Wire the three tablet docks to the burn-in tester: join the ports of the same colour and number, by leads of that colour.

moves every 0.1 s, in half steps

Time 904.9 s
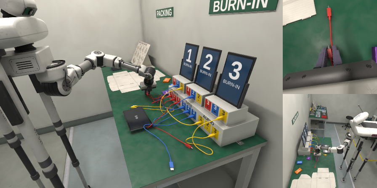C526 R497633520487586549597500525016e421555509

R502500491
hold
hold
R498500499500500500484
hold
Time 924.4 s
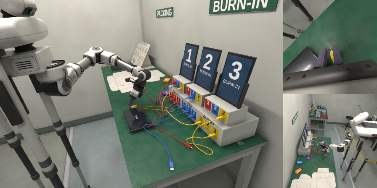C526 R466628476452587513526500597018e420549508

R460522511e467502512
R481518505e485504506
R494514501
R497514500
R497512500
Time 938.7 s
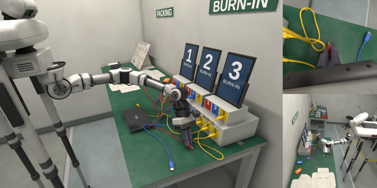C526 R540634381510587451425474439011e468576470

R498484496
R500460497500496503500
R504428501500482500500
R506408505500464497500e492432522
R510396510504444493500e485404524
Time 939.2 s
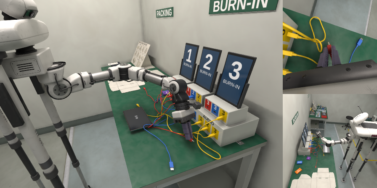C526 R541621381516587453433474430011e467568472

R514392517508428491500e483384514
R515394525510420490500e483378499
R516402537512418492500e485380480
R524436559514418493500
R532476578515420494500e499458479
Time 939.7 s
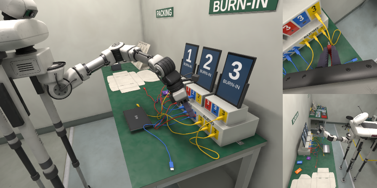C526 R544597388545587479484484402011e463539471

R538522583515432497500e514504480
R541550573516448500500e522522477
R541550554516472500500e522518474
R536530535514490501500e517510476
R522512518509498502500
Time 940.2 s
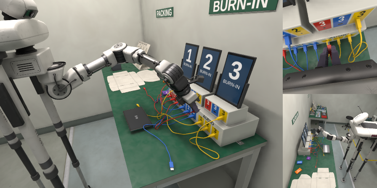C526 R554604405549587512529497404011e467541465

hold
hold
hold
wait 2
R500500497
hold
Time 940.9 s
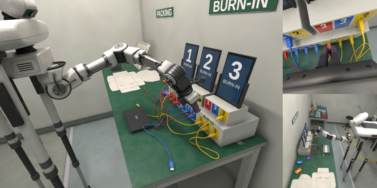C526 R556605406548587515529500404011e468542464

hold
hold
R516504506500500503500
R531506510498500506500
R534506512498500506500
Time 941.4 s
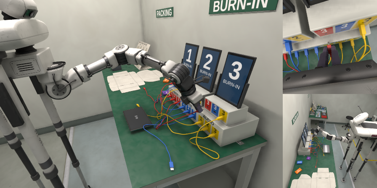C526 R560605408545588514529500404011e469543463

R525502510499500504500
R513500506
R504500501
hold
hold
R502500501
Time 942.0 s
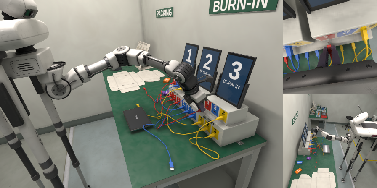C526 R562606409544589514529500404011e470545461

R504500501
R507500501
R507500501
R506498502
R507498504
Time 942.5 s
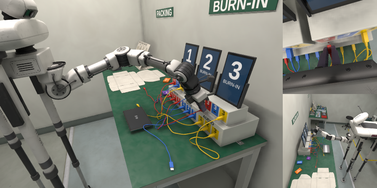C526 R564605409544589514529500404011e471546461

R507500504
R507500501
R500500500
hold
hold
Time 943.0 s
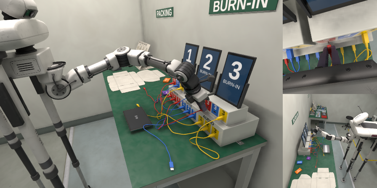C526 R564605409544589514529500404011e471546461

hold
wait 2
R497494497
R493490496
R494488498
R499492502
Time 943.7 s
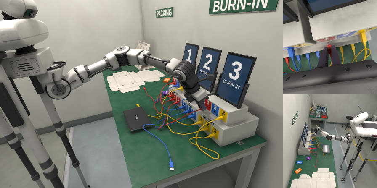C526 R563604409544589514529500404011e471545461

R506496502
R509498502
R509500502
R507500501
R509500502
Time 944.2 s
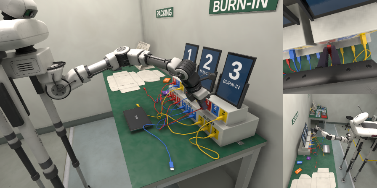C526 R565603409544589514529500404011e471545460

R509500502
hold
hold
R510500503
R515500504
R517500504
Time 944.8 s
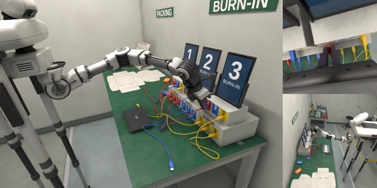C526 R565603410543589514529501404011e472546459

R521500507500500497500
R521500507
R522500505
R523500506
hold
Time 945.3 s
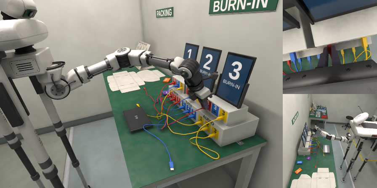C526 R566603410541590514529501404011e472547458

hold
R510500503
R500500500
R498500499
R498500499e499494502
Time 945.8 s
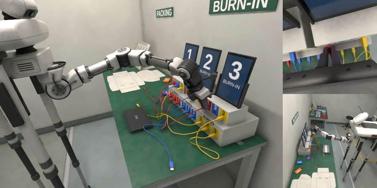C526 R566603410544589514529500404011e472546460

Re500492497
hold
hold
R498500499500500500510
hold
hold
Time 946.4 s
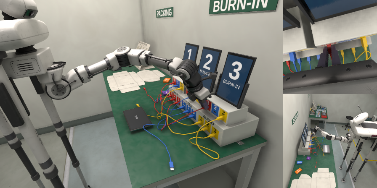C526 R566603410544589514529500404011e471545460

hold
hold
hold
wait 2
R488484495
R476466488500502500500
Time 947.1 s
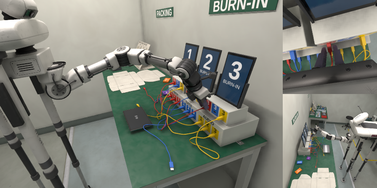C526 R565602410544589514529500404021e471545460

R454452470500516500500
R439454455500534500500e475468531
R427466440500558500500e470478543
R425482431498578499503e472498550
R424500425498588499500e479520548
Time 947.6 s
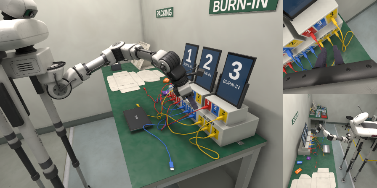C526 R548593395546588492484500401021e465540468

R426514426498592499500e485534540
R427528425498592499500e494550529
R430534427497592497500e502560520
R432544429497592497500e511568506
R435552434497592500500e514576499
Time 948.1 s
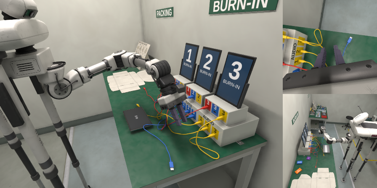C526 R532600378531587462422501438024e464552475

R437562438497590500500e520580482
R443568443497586500500e524576473
R451578452498572499500e521572468
R462580458498554499500e518560466
R474578471500530500500e509548479
